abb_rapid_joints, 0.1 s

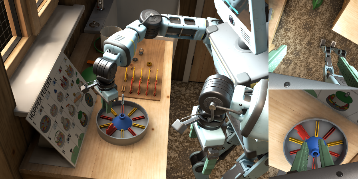R joints 119 11 -106 67 104 -81 -154, 580 -61 148, 0 0 -100, 46 -89 0, 22. L joints 17 126 26 110 131 -94 31, 358 377 398, 0 0 -100, 0 -100 0, 110. Torso joints 458. Base. Camera 633 862 1082, -13 -73 -67, -99 15 4
T_ROB_R: MoveAbsJ [118.7,11.4,-105.6,66.9,103.6,-80.7,-154.3], vmax, fine, tool0;
T_ROB_R: g_MoveTo 22.3;
T_ROB_L: MoveAbsJ [16.8,126.3,25.6,109.5,131.1,-94.4,30.9], vmax, fine, tool0;
T_ROB_L: g_MoveTo 110.0;
Set_torso [458.4];
Set_base [0.0,0.0,0.0];

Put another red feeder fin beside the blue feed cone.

T_ROB_R: MoveAbsJ [120.8,20.5,-108.3,74.6,104.6,-78.8,-129.9], vmax, fine, tool0;
T_ROB_L: MoveAbsJ [16.8,126.2,25.5,109.7,131.0,-94.4,30.9], vmax, fine, tool0;
Set_base [0.0,-0.1,0.0];
